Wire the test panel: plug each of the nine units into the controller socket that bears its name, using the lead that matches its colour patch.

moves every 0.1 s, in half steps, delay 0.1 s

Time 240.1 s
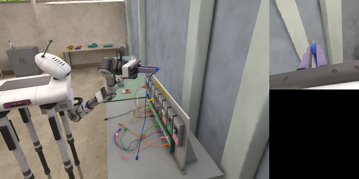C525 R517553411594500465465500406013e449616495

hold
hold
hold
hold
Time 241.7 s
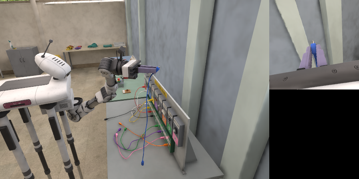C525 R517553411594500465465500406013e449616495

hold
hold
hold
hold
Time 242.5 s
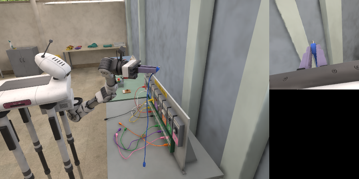C525 R517553411594500465465500406013e449616495

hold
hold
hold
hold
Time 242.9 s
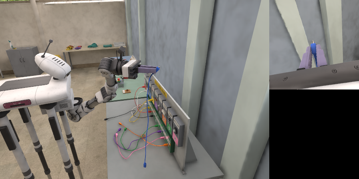C525 R517553411594500465465500406013e449616495

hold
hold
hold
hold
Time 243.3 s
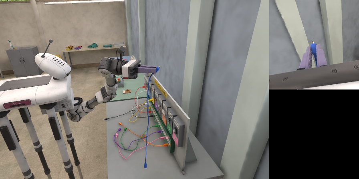C525 R517553411594500465465500406013e449616495

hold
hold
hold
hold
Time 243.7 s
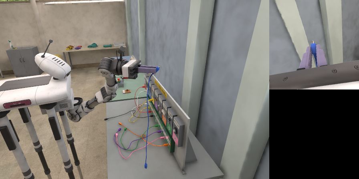C525 R517553411594500465465500406013e449616495

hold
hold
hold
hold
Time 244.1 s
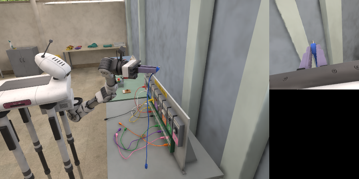C525 R517553411594500465465500406013e449616495

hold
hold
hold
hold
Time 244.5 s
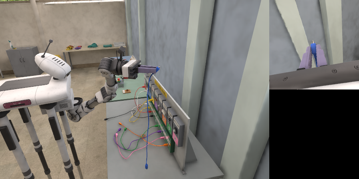C525 R517553411594500465465500406013e449616495

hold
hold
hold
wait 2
R482514509500490500500
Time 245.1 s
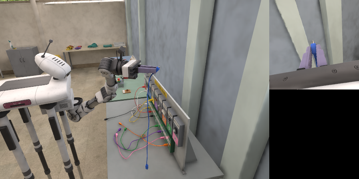C525 R517553411594500465465500406013e449616495

R465528520500478500500
R453540527500468500500
R450544529500464500500
R446548530498462501500
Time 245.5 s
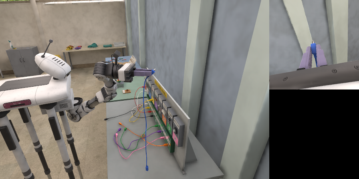C525 R512557414597500477477500403013e450616497

R446548530498462501500
R445550533501464502500
R447554537500466504500
R462562549498472510500e510512506
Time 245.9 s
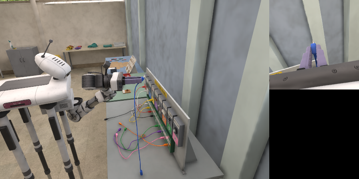C525 R501568420600500502502500400013e449615496

R478572561498482517500e521520527
R492578572498492522500e518506565
R499580575497498524500e507486591
R501578576497500524500e500482599
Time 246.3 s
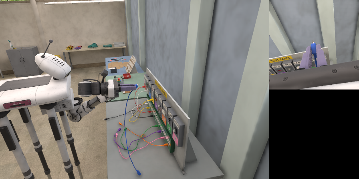C525 R495582432598509515516500401013e451617502

R500580574497500524500e499490593
R500582574497498524500e498500587
R500580574495498525500e501510583
R500580574495498525500e503520580
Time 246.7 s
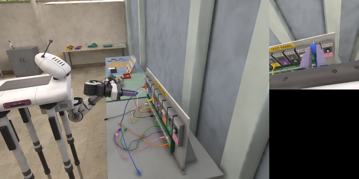C525 R495598447596525515516500401013e451615522

R502580573497500524500e507532578
R504580572499500523500e509542574
R507580573498500522500e509548570
R508580572496500522500e496538579
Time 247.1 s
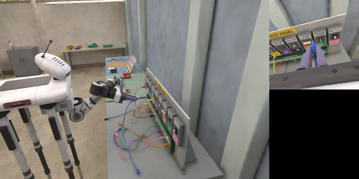C525 R495614462590540515516500401013e452621538

R511578573496500522500e484532583
R511578573498500522500e473522582
R513578572497500520500e469524579
R513578572497498520500
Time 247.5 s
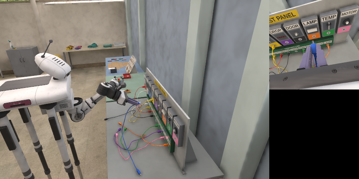C525 R496631477583554513516500401013e449628555

R515578571497500520500e470538572
R515580571499500519500e461530572
R515580571498500517500
R514580570497500515500
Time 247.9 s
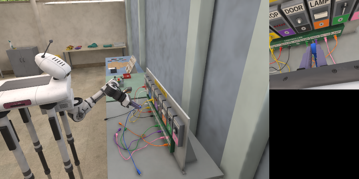C525 R499647492575565512516500401013e442635570

R515584569497500515500
R514584570498500514500
R513586568499500512500
R515590567499500507500
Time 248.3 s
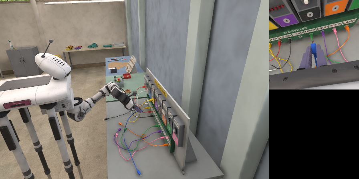C525 R502664506568573511516500401013e436647583

R515592564500500504500
R514594562
R516592557
R525588552
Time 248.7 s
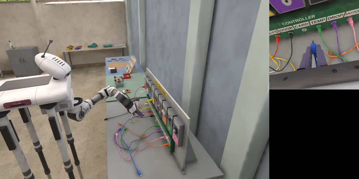C525 R505683519565575511516500401013e427660592

R537578546
R551566537
R558552529
R557538518
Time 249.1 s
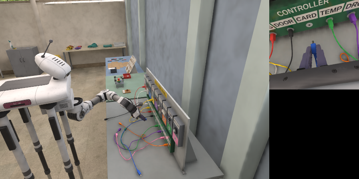C525 R512699529565575510516500401013e422670595

R548524509
R527512504
R510502502
hold
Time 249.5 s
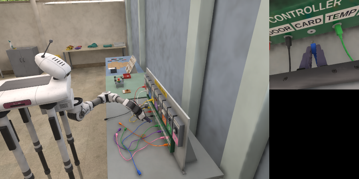C525 R521705532565575511516500401013e425673593

hold
hold
hold
R499500498
hold
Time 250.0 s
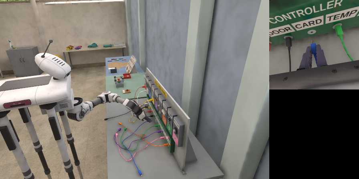C525 R521705532565575511516500401013e425673593

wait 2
R513500502
R526500507
R531500507
R528500506
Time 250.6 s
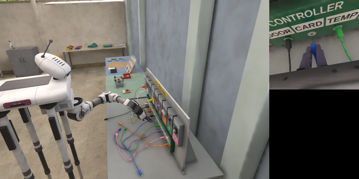C525 R524705532565575510516500401013e426673593

R527500504
R527500504
R527500504
R529500508
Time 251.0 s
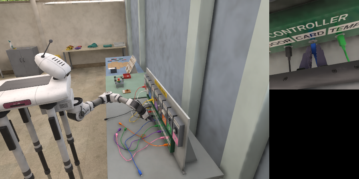C525 R529705533565575510516500401013e428673591

R527502508
hold
R520502508502500495500
hold
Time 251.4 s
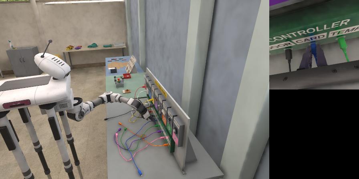C525 R530705533564577510516500401013e430673590

R517500507
R509500504
R499500503
R496500502
hold
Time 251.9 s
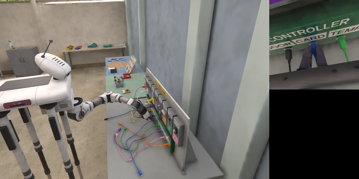C525 R530705533565575510516500401013e429673590

hold
R498500501500500500517
hold
hold
hold
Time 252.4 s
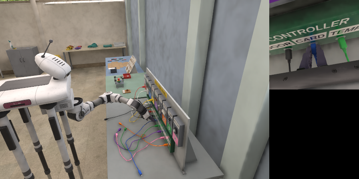C525 R530705533565575510516500401019e429673591

hold
hold
R497496499
R483482498500504500500
R466464495500510500500
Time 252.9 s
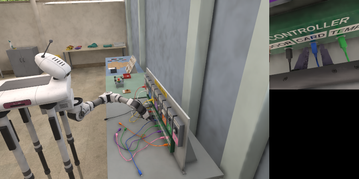C525 R530704533565575510516500401030e429673591

R450438499500516500503
R441418504500520500506
R436400511500524500500
R434394516500528500509
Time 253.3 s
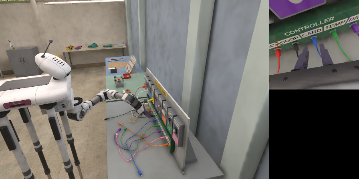C525 R519691533566575503504500400036e422668595

R431394523499536498500
R426402527499546498500
R424422528500556500500
R428444526500562500500e443542521
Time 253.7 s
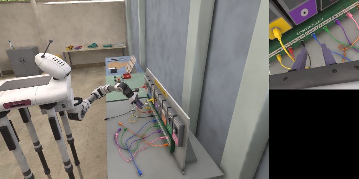C525 R504670537565574485477501403039e407663602

R432466524498566501500
R434476525497568499503
R435482523497568499500
R437488522497568499500
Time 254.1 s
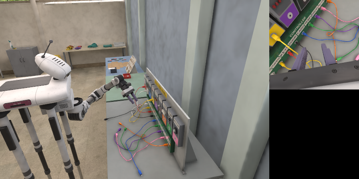C525 R490663542552574457436501423039e398672604

R439492521498568501500
R440496523498568501500
R440498523500568500500
R441502522500568500500e504488500
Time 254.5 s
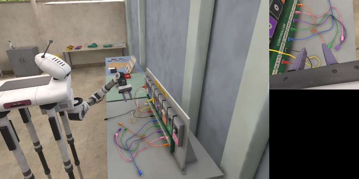C525 R478661546527573437408500460042e397679604

R440502520498568501500e486458507
R440504523498566501500e478444509
R438506523498566501500e478442509
R438510523498566501500
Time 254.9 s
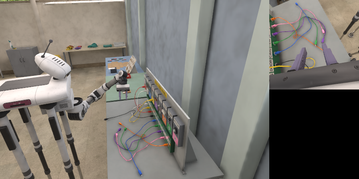C525 R465662551496572431400501506042e396673605

R436514524498566501500
R436518524500566500500e464400501
R434526525501566502500e435334493
R429534528501566502500e440324475
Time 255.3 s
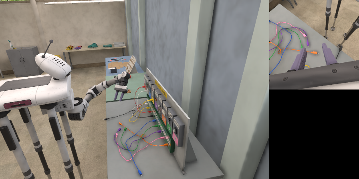C525 R452665555465572440414500550042e393663605

R426556532498564501500e459374469
R425576533498560501500e467424476
R428596531500550500500e471486497
R437608526500538500500e475532513
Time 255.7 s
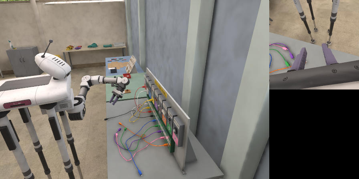C525 R437677561442571460443500582042e382635600

R449608520500528500500e480526510
R458598515500524500500e488520506
R472576508502518499500e497520506
R485556501502512499500e500526509
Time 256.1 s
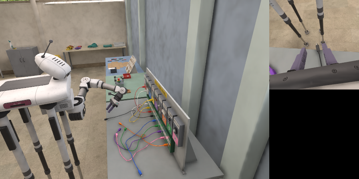C525 R426698565435570472460500592042e378640602

R494532501e503516505
R497512499500502500500
hold
hold
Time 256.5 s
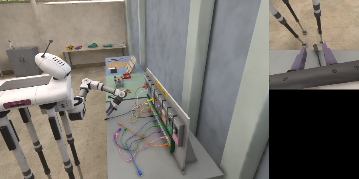C525 R425704565434571474464500593042e378643603

R496520497500494500483
R488542495500488500500
R485554492500486500500e483504502
R487552493500490500500e492486497
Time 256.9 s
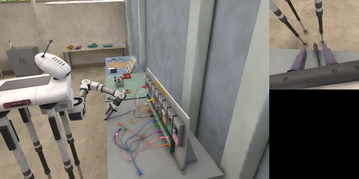C525 R424709564435570471459500591042e377646604

R491544496502494499500e501492497
R495536498e499510503
R497522499e497510504
Re501504502
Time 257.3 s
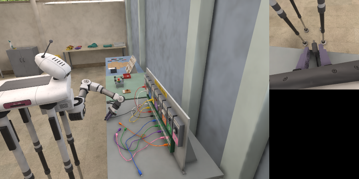C525 R422718563437571469455500589025e377646604

R499506498500500500475
hold
hold
hold
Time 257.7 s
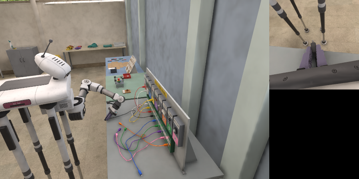C525 R422718563437571468455500589013e377646604

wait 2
R503484505500496500500
R508458507502492499500
R516428505503482496500
R521410498503474494500e472444481
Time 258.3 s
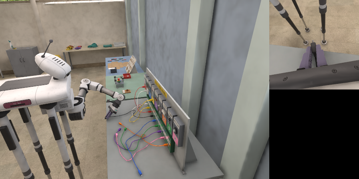C525 R423712564438571466452500588013e376644603

R529396491506462490500e460436476
R535390484510452486500e447460480
R536390479514444484500e439486487
R534392475517440485500e443494489
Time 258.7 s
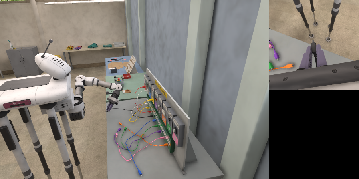C525 R429691562456578456429500570013e368633599

R535396473518438486500e455498492
R539400471520436490500e470502495
R542412469519436493500e486494494
R546422467517436493500e499488494
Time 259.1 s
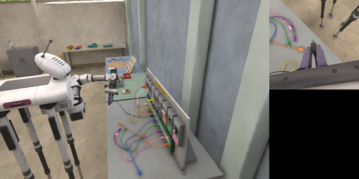C525 R436673557480587454408500539013e359632597

R551434464514436497500e515490499
R556444460512434498500e531496504
R559456458509434500500e542498507
R561464457509434500500e550496505
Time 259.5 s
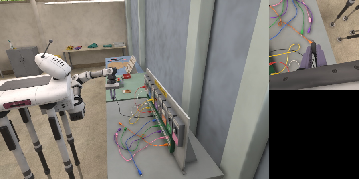C525 R448657549504592462401500489013e361630596

R563472456505434502500e558494503
R564480453504432503500e566492502
R567486451503432501500e572492499
R569492451502432499500e579492495
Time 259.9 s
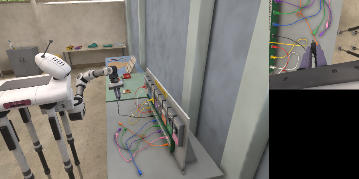C525 R461652540519594471417500445013e373629597

R571496450500434500500e585492490
R572500449499434498500e591492484
R575504445498432496500e595494480
R577504444497432495500e601496472
